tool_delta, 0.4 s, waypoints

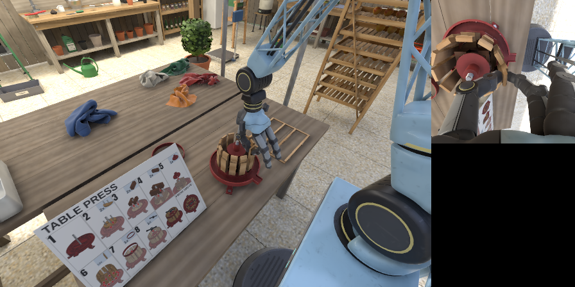R 147 546 537, 10 99 -10, 72 -14 -68, 2, tips 0 -12 175, 30 98 175, 0 13 178, -30 95 176. Camera 744, 1 70 72, 100 -2 0

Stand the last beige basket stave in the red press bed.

R500499504500500500498t500525486i500500500m500460475r500500500
